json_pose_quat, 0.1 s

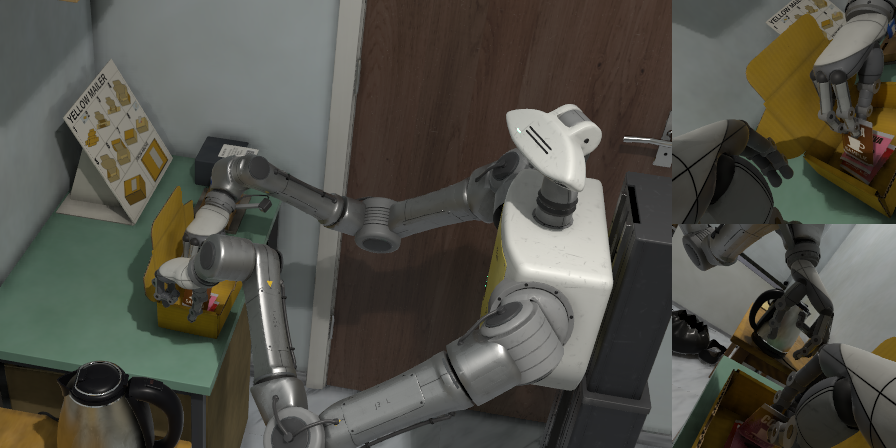R 699 -113 85, 8 36 -93, 21 91 37, 5, tips 17 40 135, 26 60 136, 7 61 135, -11 46 60. L 697 27 127, 8 -4 -100, -88 46 -9, 44, tips 14 -21 134, 25 -81 136, 7 -81 135, -11 -43 72. Base. Camera 273 1370 1347, 9 -81 -58, -98 -16 8
{"right": {"position": [0.699, -0.113, 0.085], "rotation": [0.020, 0.110, 0.976, 0.187], "gripper": 0.005, "thumb": [0.017, 0.040, 0.135], "index": [0.026, 0.060, 0.136], "middle": [0.007, 0.061, 0.135], "ring": [-0.011, 0.046, 0.060]}, "left": {"position": [0.697, 0.027, 0.127], "rotation": [0.023, -0.518, 0.855, -0.036], "gripper": 0.044, "thumb": [0.014, -0.021, 0.134], "index": [0.025, -0.081, 0.136], "middle": [0.007, -0.081, 0.135], "ring": [-0.011, -0.043, 0.072]}, "base": [0.000, 0.000, 0.000]}

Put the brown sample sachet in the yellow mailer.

{"right": {"gripper": 0.012, "thumb": [0.016, 0.034, 0.135], "index": [0.026, 0.065, 0.136], "middle": [0.007, 0.065, 0.135], "ring": [-0.011, 0.046, 0.062]}, "left": {"index": [0.025, -0.080, 0.136], "middle": [0.007, -0.081, 0.136]}}
